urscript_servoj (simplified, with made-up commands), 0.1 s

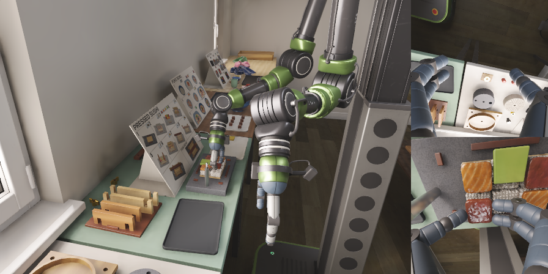R joints -36 8 66 40 -55 107, 406 92 857, 0 0 -100, 2 -100 0, 32, tips 0 -25 129, 12 25 130, -12 24 130. L joints 63 -15 116 -24 -69 -142, 196 541 1011, 0 0 -100, -16 99 0, 92, tips 0 55 145, 12 -54 147, -12 -54 146. Torso joints 838. Base. Camera 198 1061 1428, 23 -88 -41, -97 -25 0
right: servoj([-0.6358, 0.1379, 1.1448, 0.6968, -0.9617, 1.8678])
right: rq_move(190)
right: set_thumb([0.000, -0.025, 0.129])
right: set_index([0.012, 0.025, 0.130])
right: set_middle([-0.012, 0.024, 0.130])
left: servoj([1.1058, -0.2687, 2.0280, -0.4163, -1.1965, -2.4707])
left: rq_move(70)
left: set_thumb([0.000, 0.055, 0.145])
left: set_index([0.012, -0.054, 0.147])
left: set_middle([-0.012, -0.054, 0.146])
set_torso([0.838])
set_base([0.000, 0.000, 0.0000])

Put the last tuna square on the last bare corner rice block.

right: servoj([-0.6327, 0.1407, 1.1296, 0.7028, -0.9541, 1.8553])
right: rq_move(221)
right: set_thumb([0.000, -0.019, 0.127])
right: set_index([0.012, 0.020, 0.128])
right: set_middle([-0.012, 0.020, 0.129])
left: rq_move(69)
left: set_index([0.012, -0.053, 0.147])
left: set_middle([-0.012, -0.053, 0.146])
set_base([0.000, 0.000, -0.0001])
